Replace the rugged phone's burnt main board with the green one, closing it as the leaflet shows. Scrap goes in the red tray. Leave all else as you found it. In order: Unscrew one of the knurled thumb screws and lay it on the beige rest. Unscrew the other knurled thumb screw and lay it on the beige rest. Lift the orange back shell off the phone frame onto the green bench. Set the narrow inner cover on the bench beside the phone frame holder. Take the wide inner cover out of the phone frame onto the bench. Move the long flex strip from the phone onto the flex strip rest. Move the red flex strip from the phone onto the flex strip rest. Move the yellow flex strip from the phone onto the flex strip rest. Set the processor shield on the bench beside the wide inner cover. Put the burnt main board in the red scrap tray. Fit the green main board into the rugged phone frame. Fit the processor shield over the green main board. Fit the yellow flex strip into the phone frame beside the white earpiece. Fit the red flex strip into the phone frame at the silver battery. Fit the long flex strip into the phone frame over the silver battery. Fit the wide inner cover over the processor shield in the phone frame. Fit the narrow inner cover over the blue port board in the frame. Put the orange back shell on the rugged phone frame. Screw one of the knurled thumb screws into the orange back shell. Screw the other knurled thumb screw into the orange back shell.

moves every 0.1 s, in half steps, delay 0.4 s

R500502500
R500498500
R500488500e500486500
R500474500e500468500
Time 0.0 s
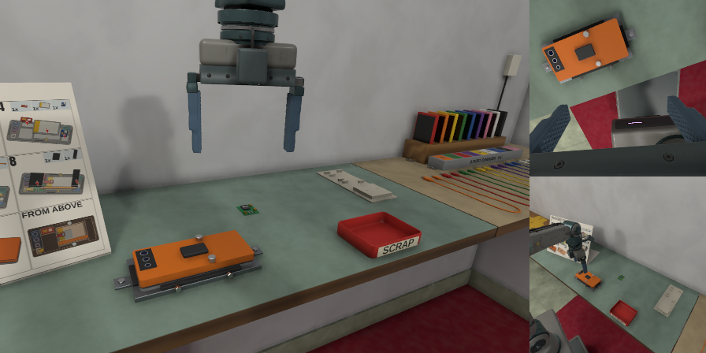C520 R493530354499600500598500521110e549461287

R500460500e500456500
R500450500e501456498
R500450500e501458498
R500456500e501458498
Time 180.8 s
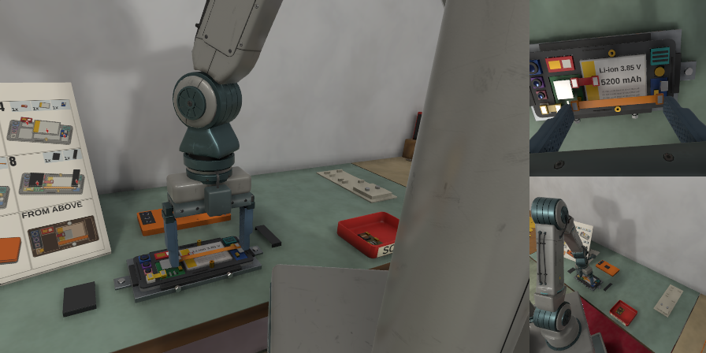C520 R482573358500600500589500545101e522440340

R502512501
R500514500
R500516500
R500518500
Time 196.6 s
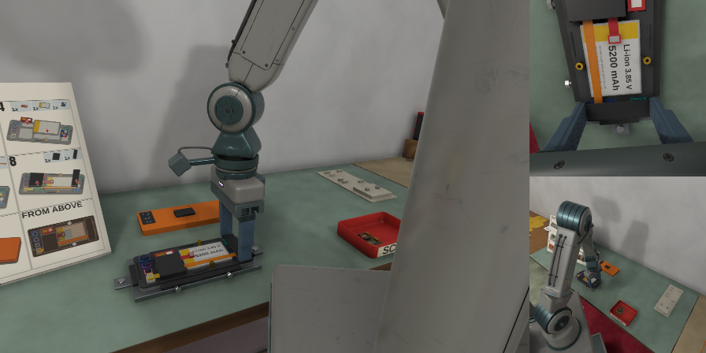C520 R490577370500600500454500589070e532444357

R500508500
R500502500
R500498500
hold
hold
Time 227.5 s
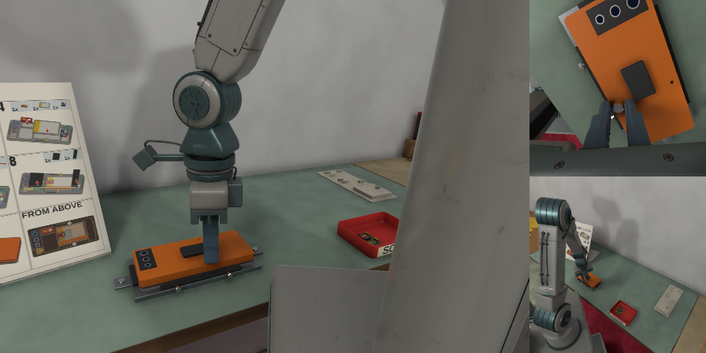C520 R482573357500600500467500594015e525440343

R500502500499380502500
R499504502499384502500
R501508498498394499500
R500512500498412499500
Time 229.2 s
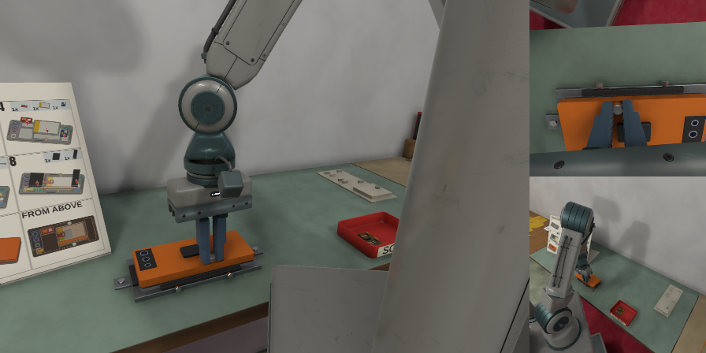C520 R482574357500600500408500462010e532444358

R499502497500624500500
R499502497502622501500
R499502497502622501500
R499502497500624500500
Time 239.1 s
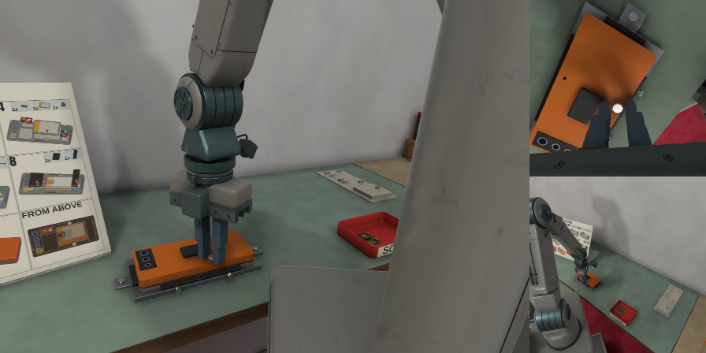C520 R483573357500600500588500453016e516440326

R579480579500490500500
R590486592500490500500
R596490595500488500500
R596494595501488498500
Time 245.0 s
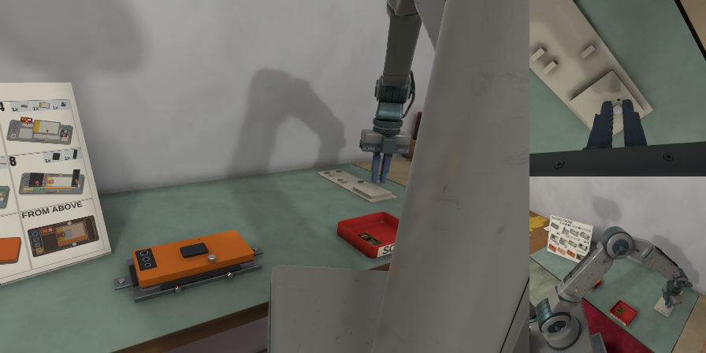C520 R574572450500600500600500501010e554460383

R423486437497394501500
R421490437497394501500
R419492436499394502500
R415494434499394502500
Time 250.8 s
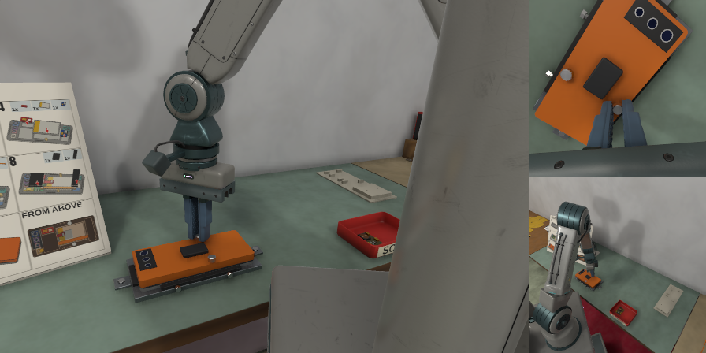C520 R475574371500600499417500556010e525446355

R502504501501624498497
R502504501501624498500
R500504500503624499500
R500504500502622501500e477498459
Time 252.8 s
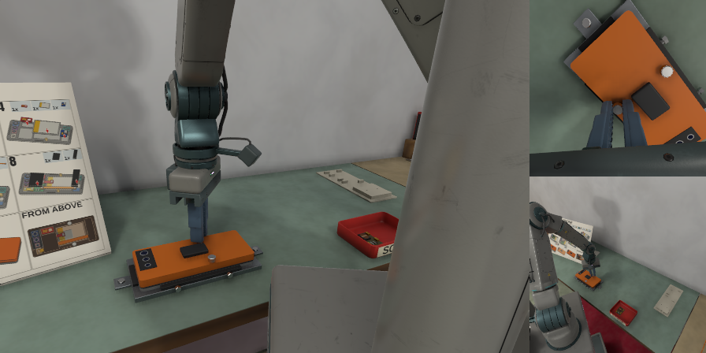C520 R475574372501600500463500407011e499450319

R497498501502516501510
R497498501501502503505
hold
R503504499500498500500
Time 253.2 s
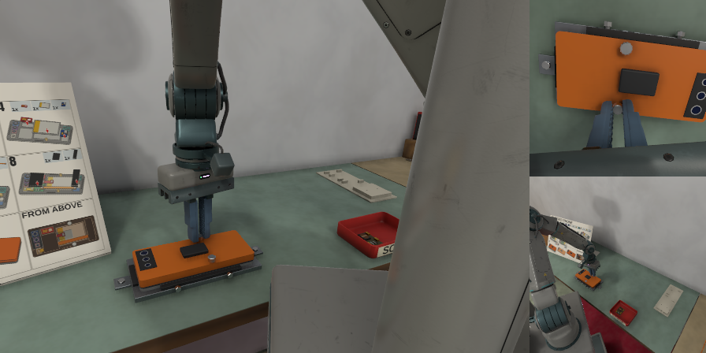C520 R475575372501600500419500442011e495454314

R500504500500490500500
R500498500498450499500
R502494501498406499500
R502494501500382500500
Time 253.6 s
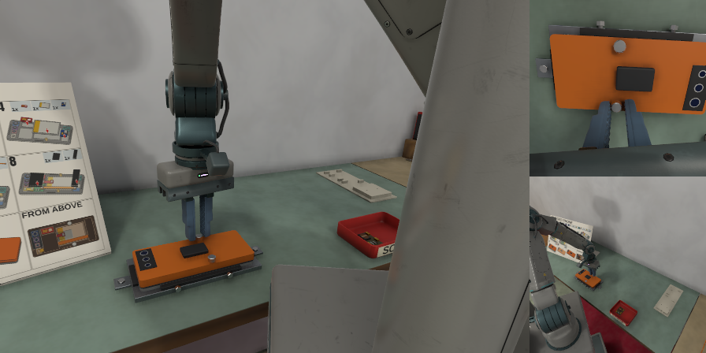C520 R475574372500600500418500443016e495453314

R503500499500378500500
R503502499498378499500
R502504501498378499500e526486529
R499502502500376500500
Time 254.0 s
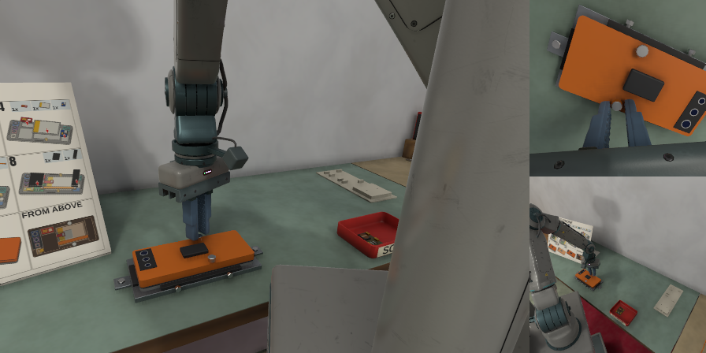C520 R475573372500600500462500407016e500449319

R500502500500376500500
R502502501498378499500
R502504501498378499500
R500504500498378499500
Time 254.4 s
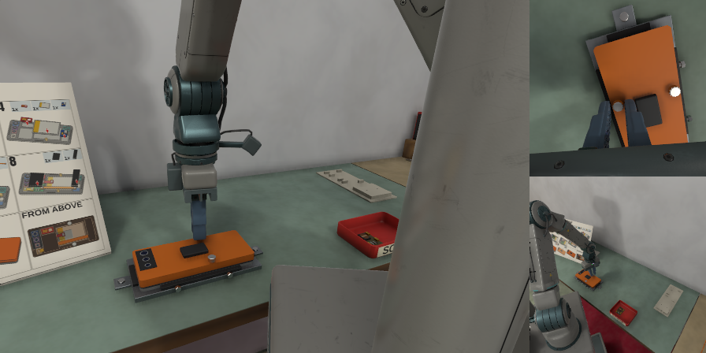C520 R475573372500600500549500413016e505447326

R501502498498378499500
R500502500500378500500
R502502501498378499500
R502502501498378499500
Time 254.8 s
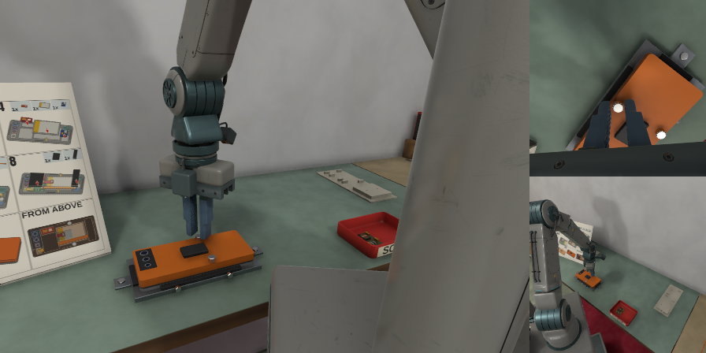C520 R475573372500600500599500484016e511445334

R500502500497376501500
R501502498497376501500
R500502500498378499500
R500504500500378500500e519500521
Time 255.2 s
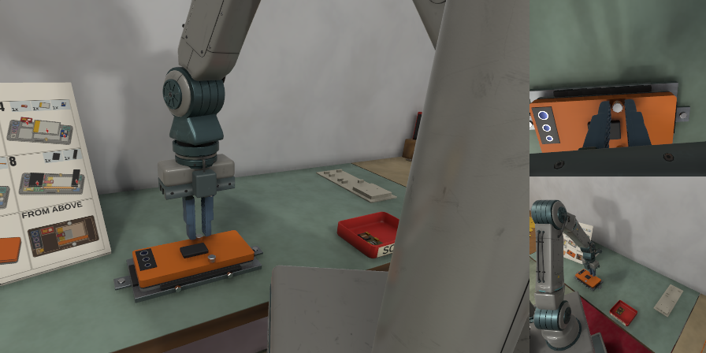C520 R475573372500600500575500567016e516444341

R500504500500378500500
R503502499498378499500
R502502501498378499500
R500504500498378499500
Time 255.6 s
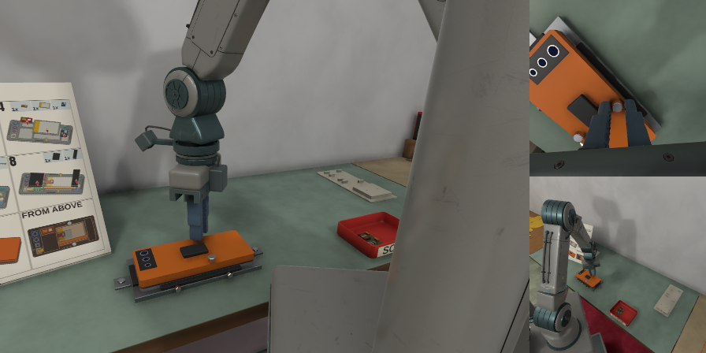C520 R475573372500600500494500600016e520444347

R500502500498378499500
R500502500498378499500
R500502500499376502500
R501504498497376501500
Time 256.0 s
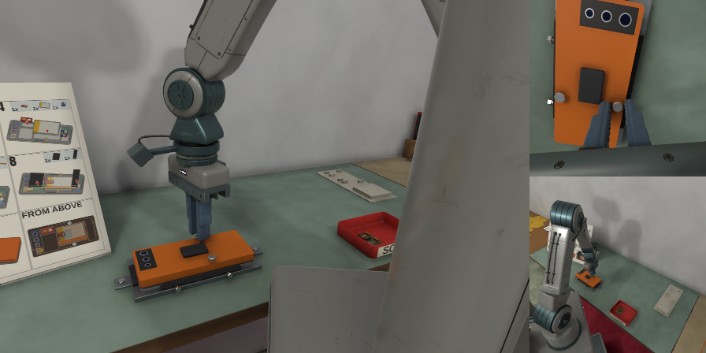C520 R475573371500600500418500558016e524445354

R503502499498378499500
R500504500498382499500e524510530
R500504500499386502500
R500508500499400502500
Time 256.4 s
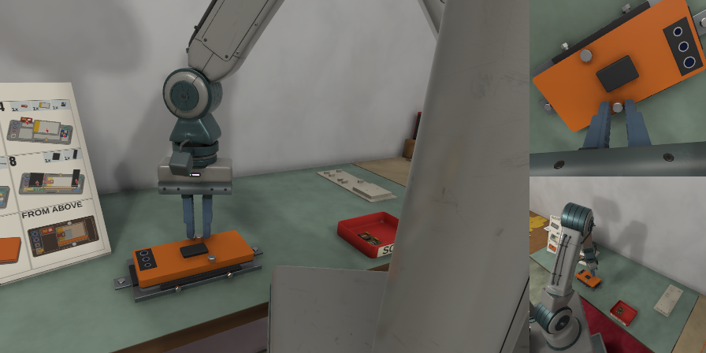C520 R475573371500600500404500472016e530448362

R502510501498420499500
R500508500498454499500
R498504499500482500491
hold
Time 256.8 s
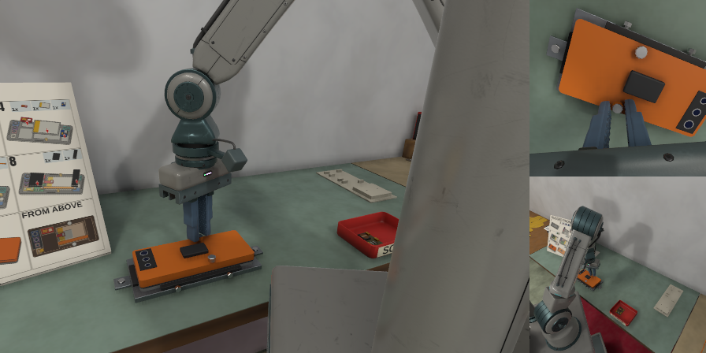C520 R475573371500600500455500411016e534451369

hold
hold
hold
R500502500500502500496
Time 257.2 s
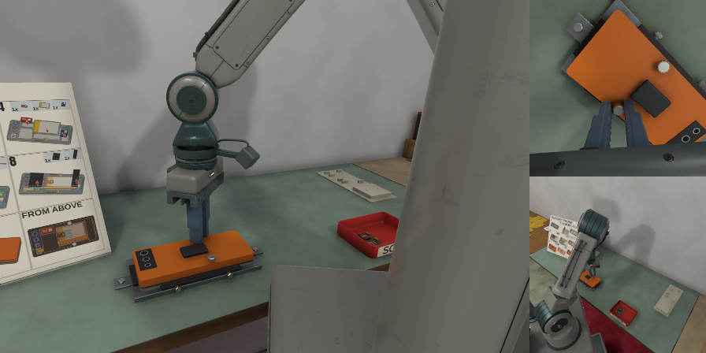C520 R475574371500600500475500403011e535453371

hold
R500502500500500500500
hold
R500502500500508500500
R500502500500550500500
R500502500502594501500
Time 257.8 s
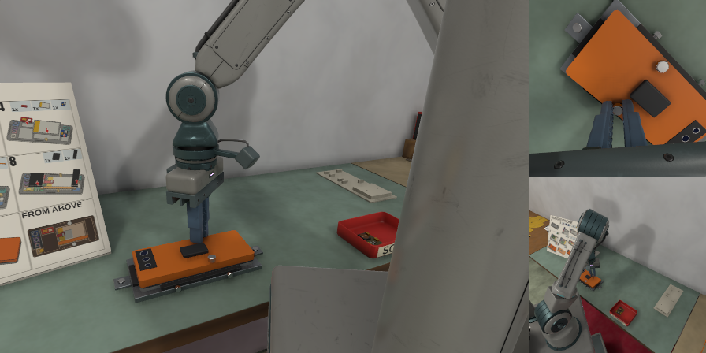C520 R475574371500600500474500403011e535453371

R500502500502618501500
R500502500502622501500
R500502500503624499500
R502502501503624499500e474482456
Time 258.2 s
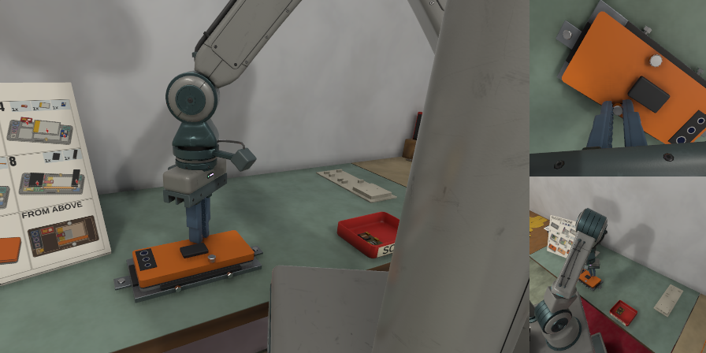C520 R475574371500600500443500418011e533451368

R502502501502622501500
R502502501502622501500
R502502501501622498500
R502502501501622498500
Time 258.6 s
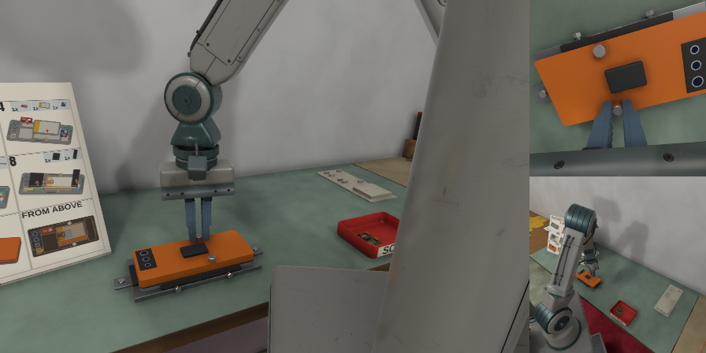C520 R475574371500600500400500494011e528448360

R502502501501624498500
R502500501503624499500e477492459
R502500501503622499500
R502500501502622501500
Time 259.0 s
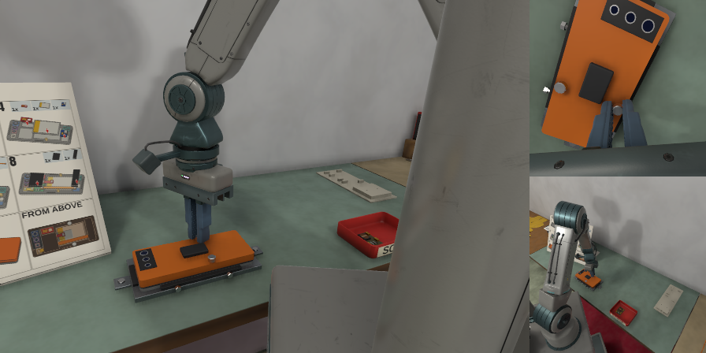C520 R475574371500600500432500574011e523446353

R502500501502622501500
R502500501502622501500
R502500501501622498500
R500500500501624498500
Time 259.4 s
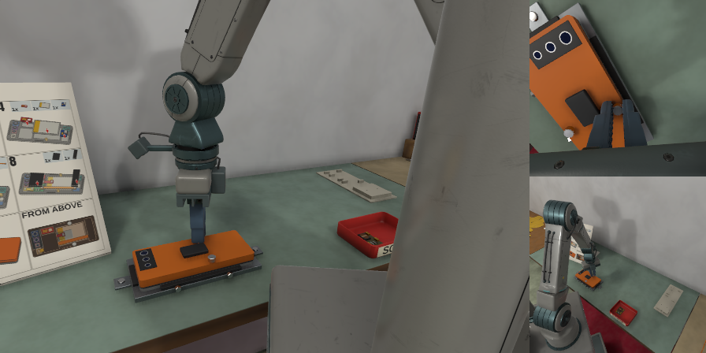C520 R475574371500600500516500599010e518445346

R500500500503624499500e477500457
R500500500502622501500
R500498500502622501500
R500498500502622501500
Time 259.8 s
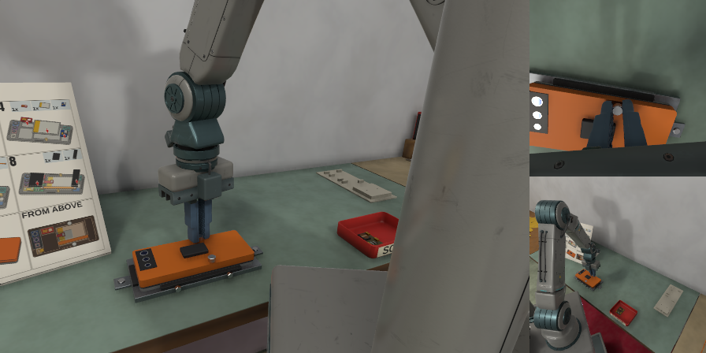C520 R475574372500600499587500549010e513445340

R500498500503622499500
R500498500502622501500
R498498499502622501500e475508456
R498498499500622500500
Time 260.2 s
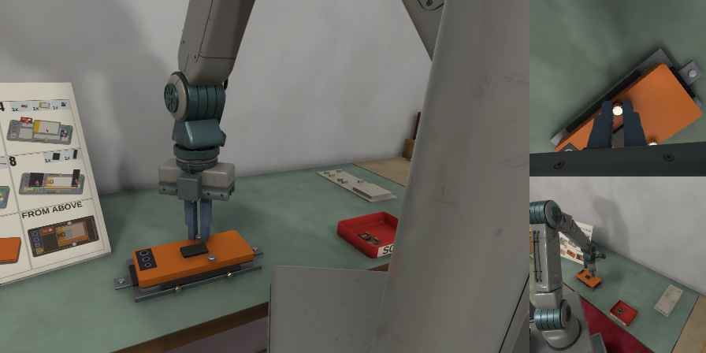C520 R475575372500600500593500463010e509446332

R498498499500622500500
R497498501502622501500
R497496501502622501500
R497496501502620501500
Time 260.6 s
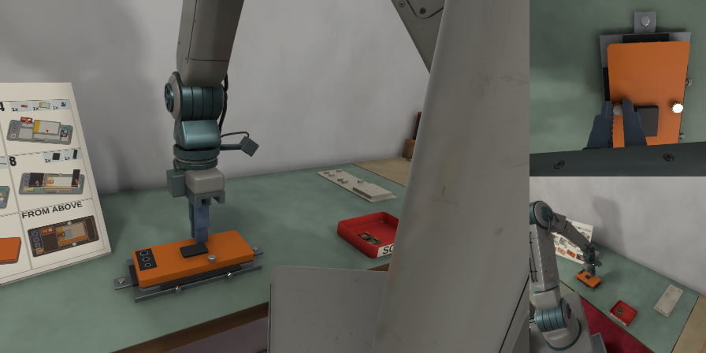C520 R475575372501600500529500404010e503448325

R497496501502602501500
R497496501502576501500e484512467
R497496501502542501500
R497496501502516501510
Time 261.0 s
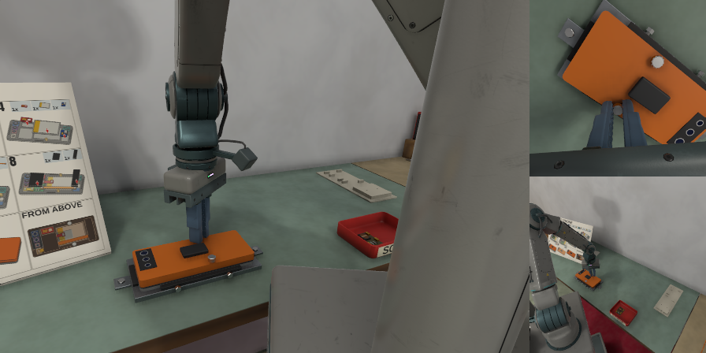C520 R475575371501600499444500417010e497452317

R497496501502502501506
R500498500500490500500
R503500499500450500500
R502496501500406500500
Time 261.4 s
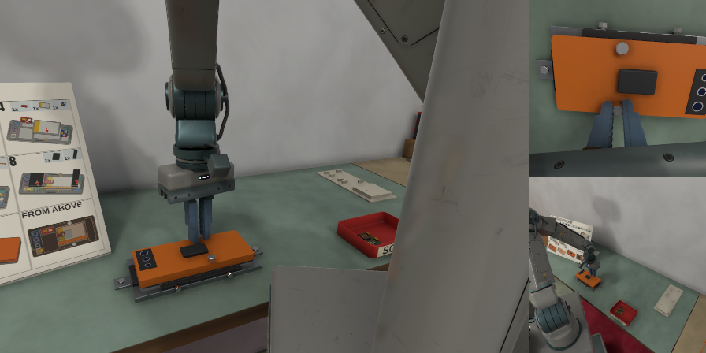C520 R475575372500600499418500443021e494455313

R503496499500382500500
R502500501498376499500
R502504501498376499500
R502504501500378500500
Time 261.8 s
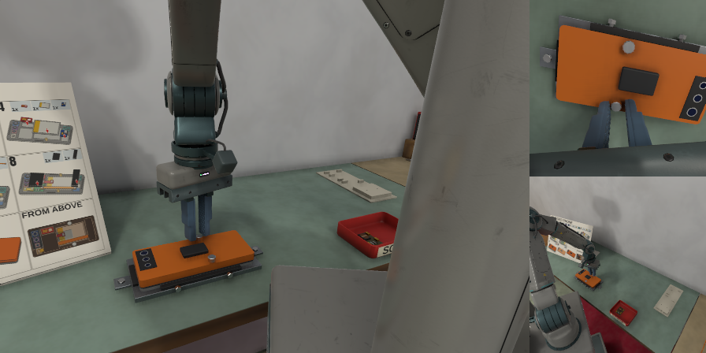C520 R475573372500600500442500418016e497452316

R503502499500378500500
R500502500498376499500
R500502500498378499500
R500502500498378499500
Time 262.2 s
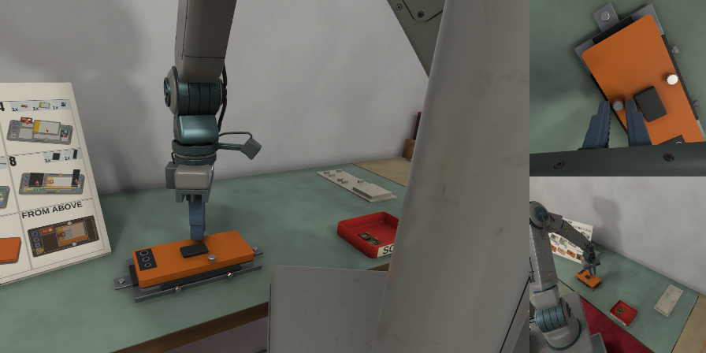C520 R475573372500600500528500404016e504447324

R503502499498378499500e524492526
R500502500498378499500
R500504500498378499500
R502502501499376502500
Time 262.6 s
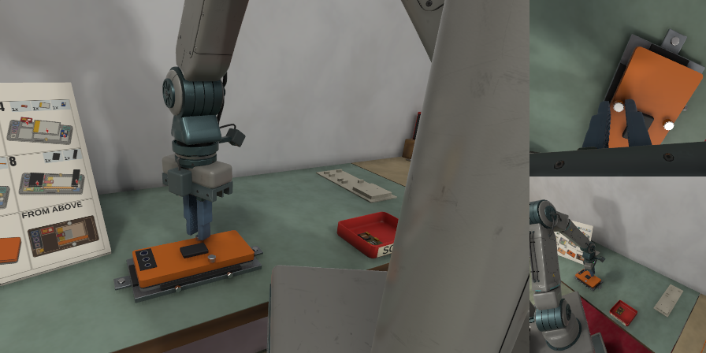C520 R475573371500600500592500462016e509445332

R502502501497376501500
R500502500498378499500
R500504500498378499500
R501504498500378500500
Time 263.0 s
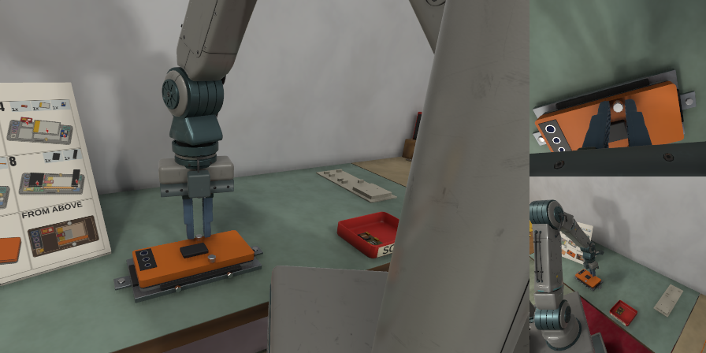C520 R475573372500600500587500549016e514444338

R503502499500378500500
R500502500498378499500
R500502500498378499500e521500527
R500502500498378499500
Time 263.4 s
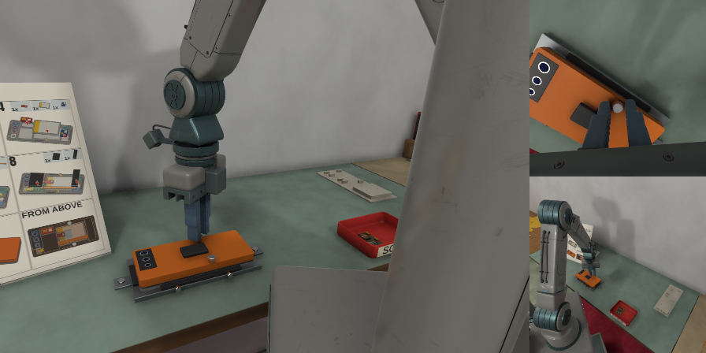C520 R475573371500600500516500599016e518444345

R501502498498378499500
R502504501497378501500
R502502501497376501500
R500502500500376500500
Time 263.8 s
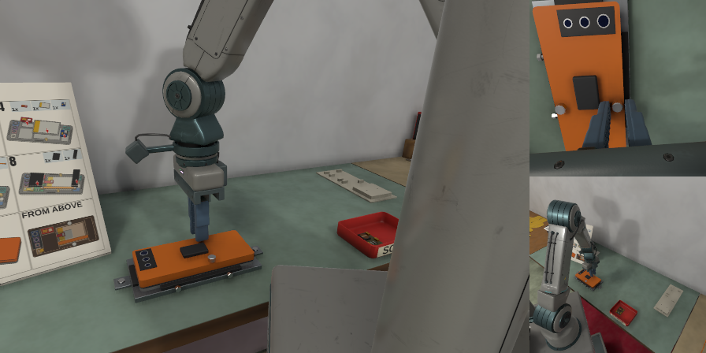C520 R475573371500600500433500575016e523445351

R498502499500378500500
R500504500498378499500e524510530
R502504501498380499500
R500504500497386501500
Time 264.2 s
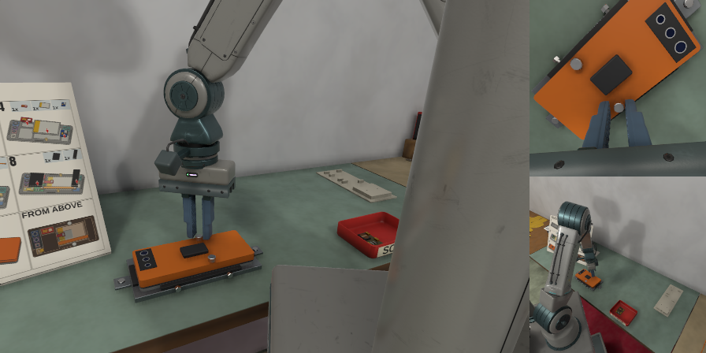C520 R475573371500600500400500494016e528447359

R500506500497400501500
R500510500500420500500
R500510500500454500500
R501506498500484500491
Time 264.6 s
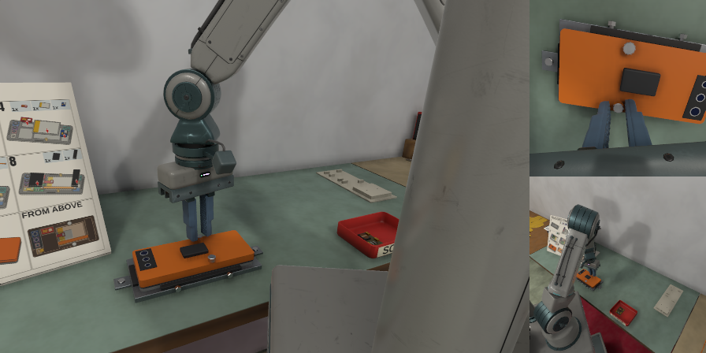C520 R475573371500600500440500420016e532450366

R500502500
hold
hold
R500502500500500500496
